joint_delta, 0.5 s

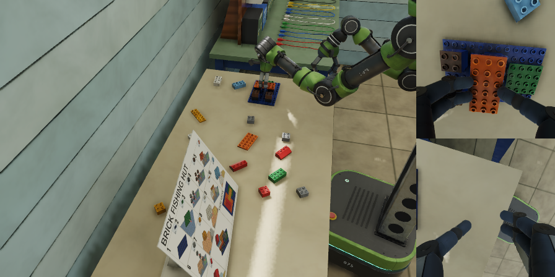R joints -6 -10 138 19 -92 157, 402 -150 863, 0 0 -100, -80 -59 0, 45, tips 0 -31 145, 12 31 146, -12 31 146. L joints -19 31 73 31 -81 124, 635 -22 795, 0 4 -100, 25 -97 -4, 33, tips 0 25 129, 12 -25 131, -12 -25 130. Torso joints 540. Base. Camera 88 1280 1724, 42 -61 -67, -84 -54 -4

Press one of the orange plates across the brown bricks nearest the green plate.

R500501499500500500501t500501500i500499500m500500500 L498503490499505499485t500493497i500506498m500505498 B500500500
